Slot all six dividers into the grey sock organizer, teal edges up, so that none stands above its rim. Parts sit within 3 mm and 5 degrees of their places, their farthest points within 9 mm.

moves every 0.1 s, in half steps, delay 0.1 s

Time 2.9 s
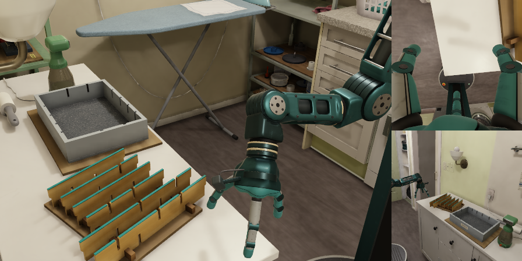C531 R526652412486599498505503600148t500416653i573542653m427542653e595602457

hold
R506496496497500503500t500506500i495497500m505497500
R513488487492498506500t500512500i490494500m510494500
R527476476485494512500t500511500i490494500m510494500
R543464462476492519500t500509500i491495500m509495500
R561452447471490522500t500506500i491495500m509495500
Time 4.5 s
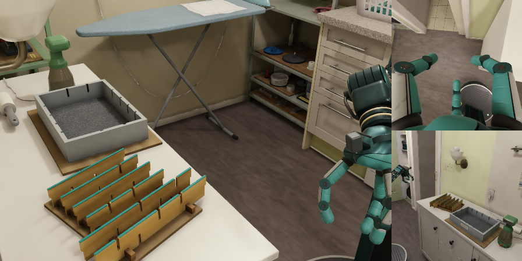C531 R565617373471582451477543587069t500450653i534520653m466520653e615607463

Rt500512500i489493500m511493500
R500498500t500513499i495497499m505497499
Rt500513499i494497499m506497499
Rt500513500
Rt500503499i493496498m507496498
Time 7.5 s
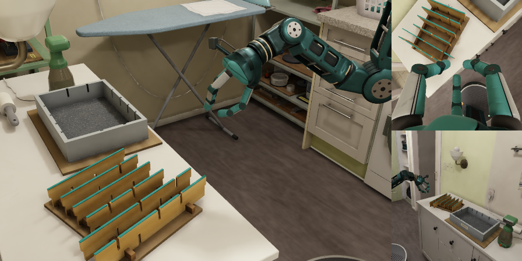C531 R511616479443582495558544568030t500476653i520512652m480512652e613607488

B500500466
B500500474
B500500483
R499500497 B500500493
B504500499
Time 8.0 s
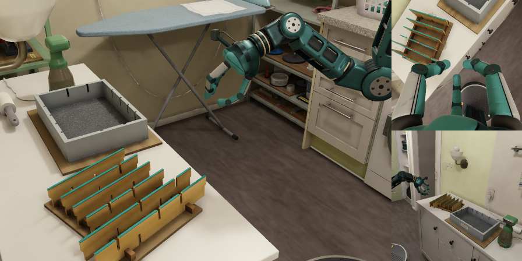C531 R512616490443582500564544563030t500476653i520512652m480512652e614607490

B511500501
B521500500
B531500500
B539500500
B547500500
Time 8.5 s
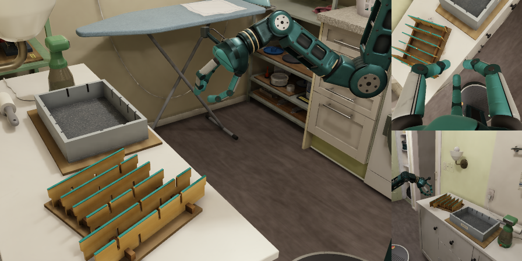C531 R501616497443582501564544563030t500476653i520512652m480512652e603607498

B553500499
B559500499
B563500499
B566500499
B568500499
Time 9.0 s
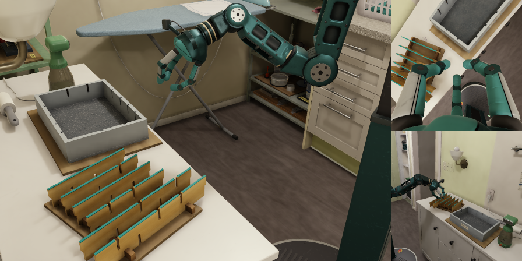C531 R474616516443582501564544563030t500476653i520512652m480512652e577607517

B568500499
B567500500
B565500500
B561500499
B556500499
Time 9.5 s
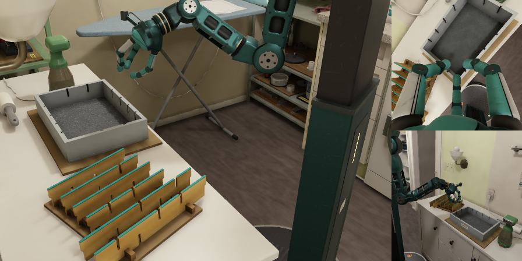C531 R445617538443582501564544562030t500476653i520512652m480512652e547607538

B549500499
B542500500
B534500500
B526500500
B516500500
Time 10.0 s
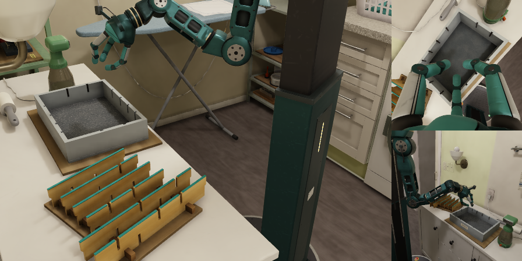C531 R427617551443582501565544562030t500476653i520512652m480512652e530607551

B507500500
B501500505
B499500516
B499500530
B500500542
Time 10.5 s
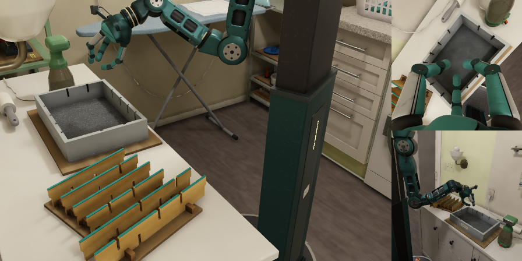C531 R426616547443582499562544564030t500476653i520512652m480512652e528607551

R496502499500498500500 B501500552
B501500561
R501500498 B500500568
B500500572
B500500575
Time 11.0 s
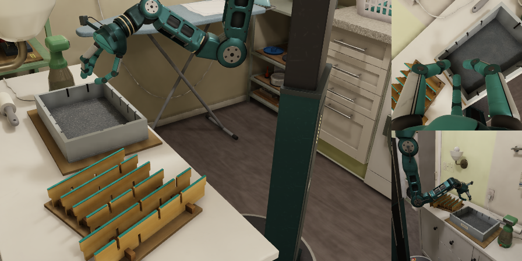C531 R427616515445582484544544578030t500476653i520512652m480512652e525607544

B500500576
B500500575
B500500571
B500500565
B500500558
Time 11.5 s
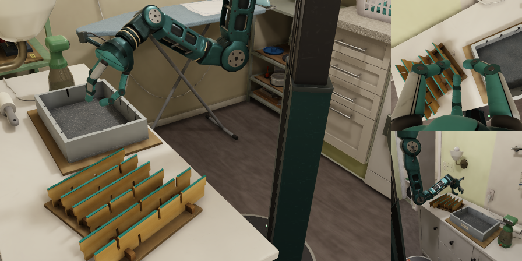C531 R438616482451582470521544587030t500476653i520512652m480512652e525607537

B500500549
B500500538
B500500526
R497500503 B500500514
hold
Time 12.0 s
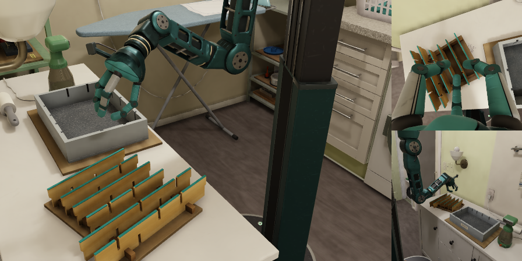C531 R447616468456582464510544589030t500476653i520512652m480512652e525607533

hold
hold
hold
hold
R502504494504496499500
R504510489508488501500
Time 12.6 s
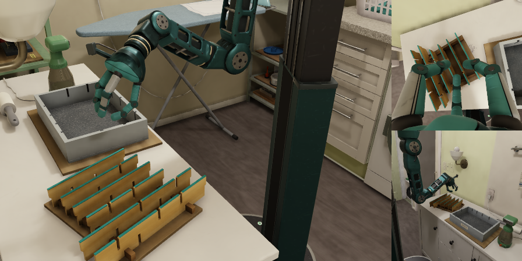C531 R447616468456582464509544589030t500476653i520512652m480512652e525607533

R506520477515478501500
R509530467521468501500
R512538458527458503500
R517542451529452502500
R518542449530448498500
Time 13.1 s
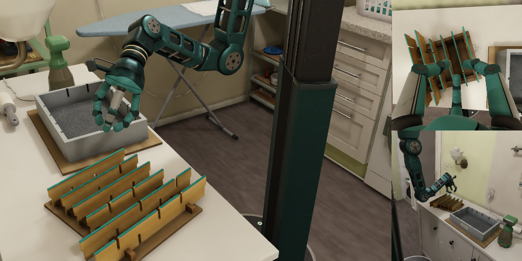C531 R449624459464588469482526595030t500476653i520512652m480512652e516605526

R517542451532448494500
R516540453531450490500
R516540455532454486500
R514540458532456479500
R514542465531460477500
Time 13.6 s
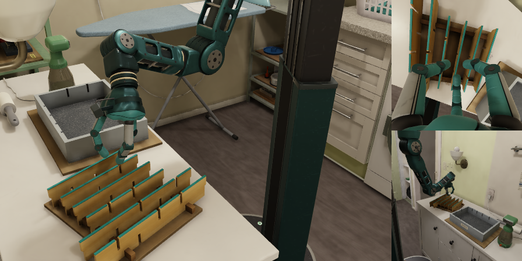C531 R454635448482597482444504583030t500476653i520512652m480512652e504598513

R511542474524470481500
R510544482516480484500
R506536494510488491500
R503524499
R502516501
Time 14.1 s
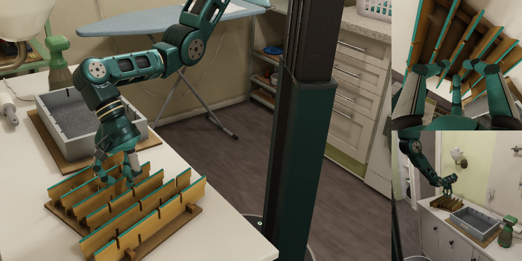C531 R457647442500600500424500565030t500476653i520512652m480512652e492586498

R500510500500500500500
hold
hold
hold
hold
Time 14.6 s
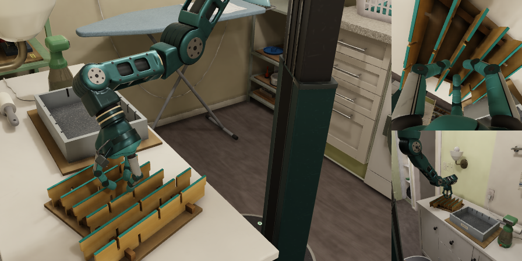C531 R457649441500600500424500565030t500476653i520512652m480512652e492586498

R501514496t500505500i496498500m504498500
R503528491
R503534492t500505500i496498500m504498500
R501532498t500505500i496498500m504498500
R500522500t500505500i496498500m504498500
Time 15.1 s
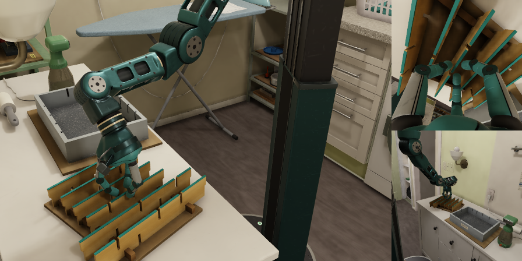C531 R458655440500600500424500565021t500482653i517510652m483510652e491584496

R500512500t500505500i496498500m504498500
R500506500t500505500i496498500m504498500
Rt500505500i496498500m504498500
Rt500501500i496497500m504497500
Ri495497500m500500499
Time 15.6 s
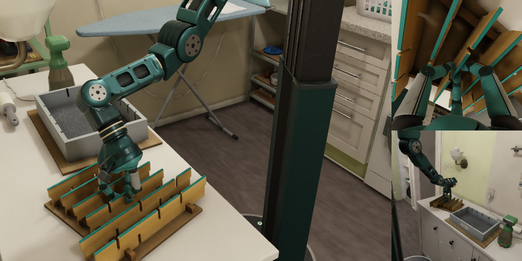C531 R458657440500600500424500565010t500488653i512507653m488507653e490583496

Rt500500499i494497499m499500499
Ri494497499
Rt500507497i493496496m506497498
Rt500518491i480489486m519489488
Rt500527484i470483474m529483478
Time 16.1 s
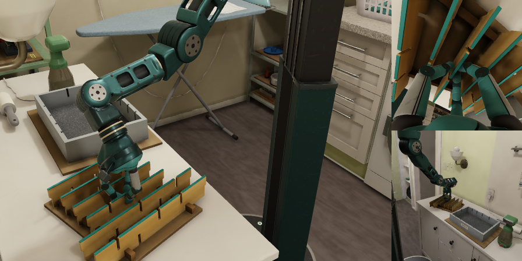C531 R458657440500600500424500565007t500486653i508505653m489506652e490583496

Rt500530480i468482470m528484476
R500496500i470482472m526485478
R500486500m527484476
R499472502t500529481
R499454502499500502500
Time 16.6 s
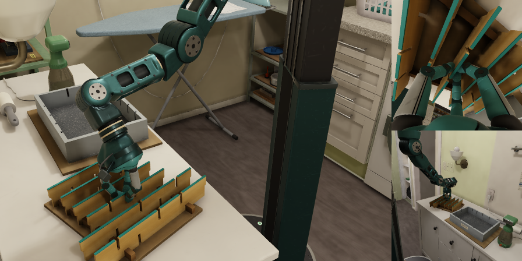C531 R458655440500600500424500565000t500488653i505503651m494503649e491584497

R497436501498498506500
R491414501496488518500
R482400504493480532500
R470414509492472542500
R456436512492466548500
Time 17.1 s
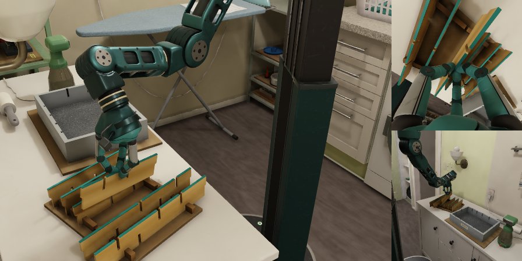C531 R454634441483598495419489557000t500487653i505503651m495503649e496589500

R444460517493462551500
R439482523496460547500
R438498532502456543500
R442510539507454541500
R448514548512452538500
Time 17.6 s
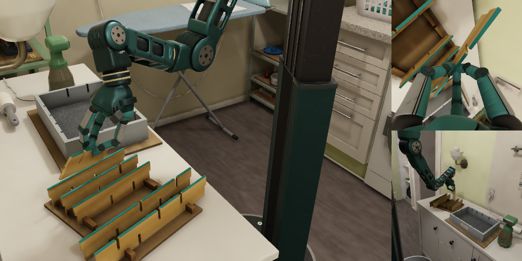C531 R438627447448582477415453525000t500488653i505503651m495503649e499594507

R452516553517452536500
R455514557524452534500
R458510560529452531500
R461506563533452528500
R465500564535454527500
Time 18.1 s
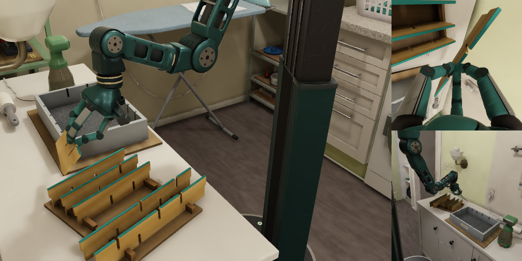C531 R425630462437570466434429476000t500488653i505503651m495503649e501598515

R469494566538456524500
R473490567540456520500
R477484568541456516500
R480482569544456513500
R485480569546456507500
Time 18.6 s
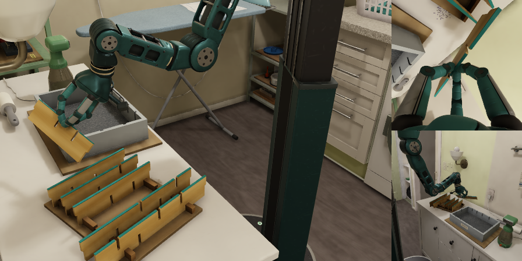C531 R417628481439571464468437429000t500488653i505503651m495503649e500599519

R489478568546458501500
R493476570546458497500
R497480569546458490500
R502488568544458483500
R508496570543458479500
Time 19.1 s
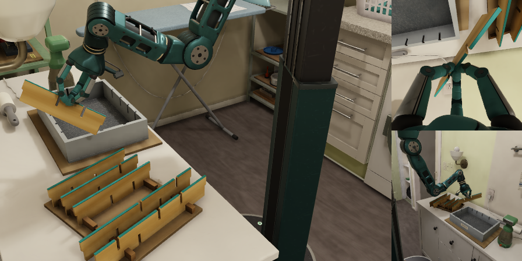C531 R415623500454586476502474404000t500488653i505503651m495503649e496597522

R511508572542460476500
R514518570541460474500
R518528572538460471500
R518536570534462469500
R517542556526468475500
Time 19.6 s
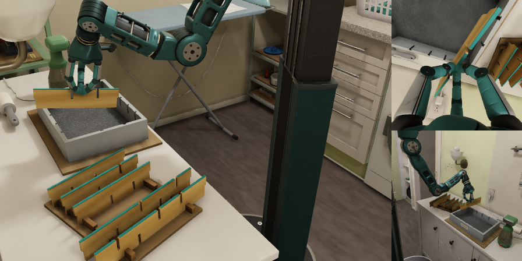C531 R419627519480598496534503406000t500488653i505503651m495503649e494597524

R512544540517476482500
R507536523510486491500
R505526510
R501516503502498501500
R500510500
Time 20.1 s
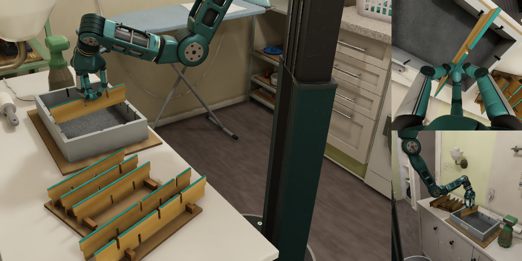C531 R422637529495600508552510415000t500488653i505503651m495503649e496598527

R500504500500500500500
hold
hold
R506496506497498508500
R510492514495498515500
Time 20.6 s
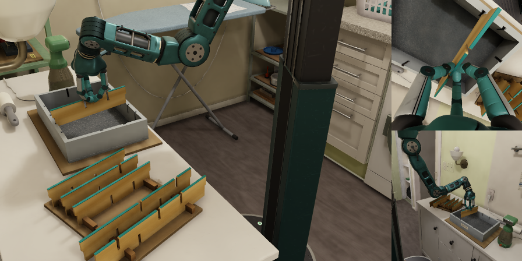C531 R422638529494599508553510416000t500488653i505503651m495503649e498599528

R509494511
hold
R500506500
R496512499503500499500
R497510497
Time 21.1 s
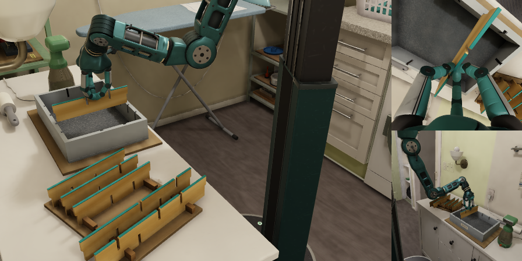C531 R424637531488599506553511416000t500488653i505503651m495503649e501600529

R499506497500500500500
R500506500497500501500
R503512503497500503500
R503520503499500504500
R502528501499500504500
